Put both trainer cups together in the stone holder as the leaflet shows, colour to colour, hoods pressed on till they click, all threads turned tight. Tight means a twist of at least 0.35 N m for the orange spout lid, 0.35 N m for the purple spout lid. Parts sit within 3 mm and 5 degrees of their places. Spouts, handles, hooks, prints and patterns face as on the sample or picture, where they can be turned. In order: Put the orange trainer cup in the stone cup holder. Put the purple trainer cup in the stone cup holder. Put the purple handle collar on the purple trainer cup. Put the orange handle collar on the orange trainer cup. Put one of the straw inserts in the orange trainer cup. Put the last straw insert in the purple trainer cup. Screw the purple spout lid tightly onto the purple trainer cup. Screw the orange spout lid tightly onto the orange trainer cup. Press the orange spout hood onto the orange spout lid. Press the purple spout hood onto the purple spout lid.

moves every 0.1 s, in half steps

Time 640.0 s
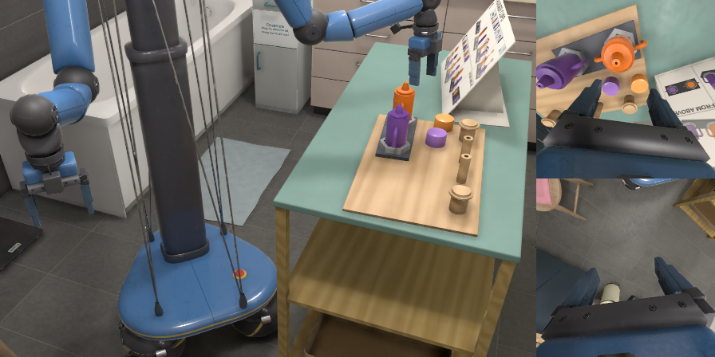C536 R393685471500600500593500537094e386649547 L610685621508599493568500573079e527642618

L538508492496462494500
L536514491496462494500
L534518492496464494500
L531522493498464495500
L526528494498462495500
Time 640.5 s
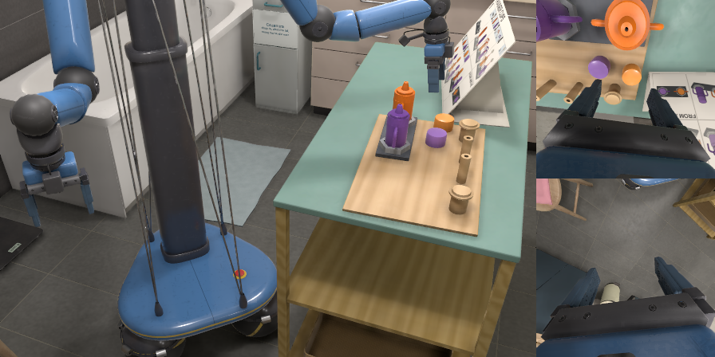C536 R393685471500600500593500537094e386649547 L620689619515599494538500593079e532640617

L523532497499462493500
L520532499499464493500
L516534498499464493500
L512536498499462493500
L509536499500462494500
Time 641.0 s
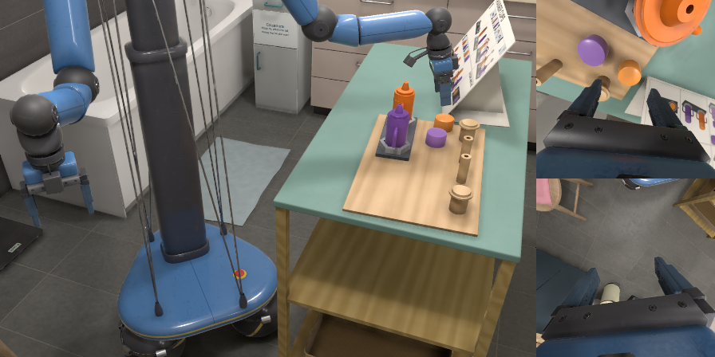C536 R393685471500600500593500537094e386649547 L625699618522598499502500600079e532640616

L508536501500462494500
L506538502501464492500
L504538502501464492500
L504536502500464494500
L501526503502472496500
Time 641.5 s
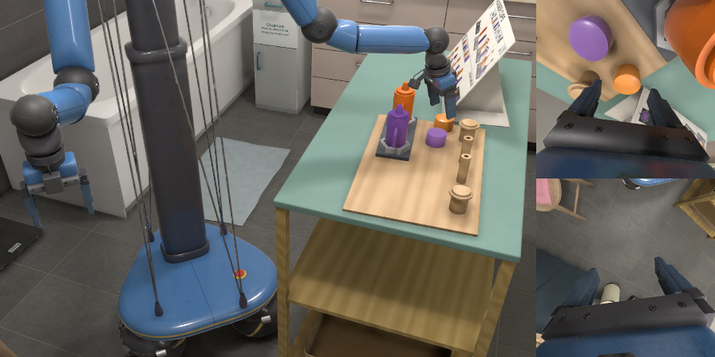C536 R393685471500600500593500537094e386649547 L627710618527596509467500594079e532640614

L499518502502482496500
L500508500501490498500
L500502500
hold
hold
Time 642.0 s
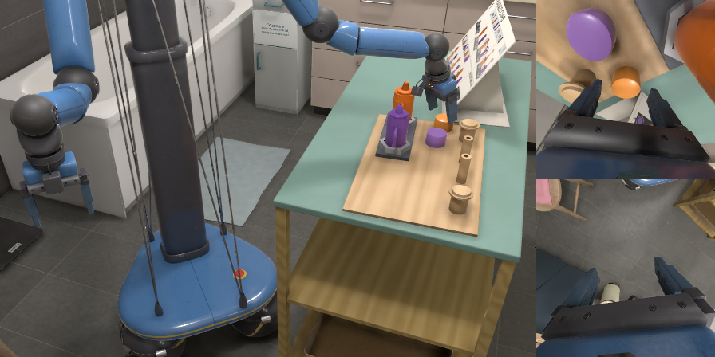C536 R393685471500600500593500537094e386649547 L627712618527596512458500591079e533639613

L505522504500500500497
L512542507
L512544507
L511536505
L507522503
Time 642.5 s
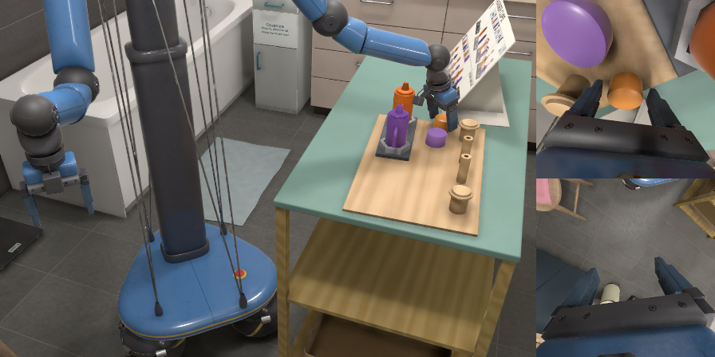C536 R393685471500600500593500537094e386649547 L629721620527596512458500591076e540634614

hold
hold
hold
hold
hold
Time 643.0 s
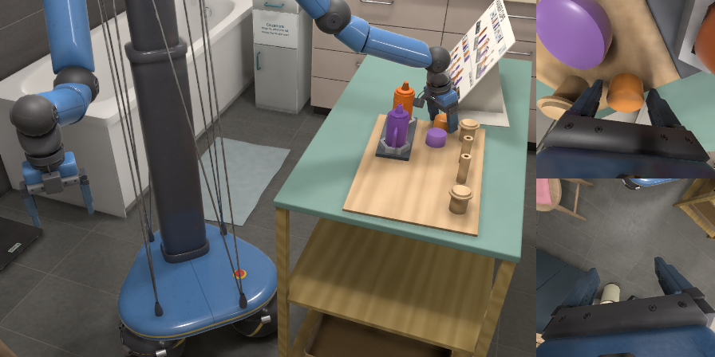C536 R393685471500600500593500537094e386649547 L630722620527596512458500591076e541633614

L500500500500500500473
hold
hold
hold
hold
hold
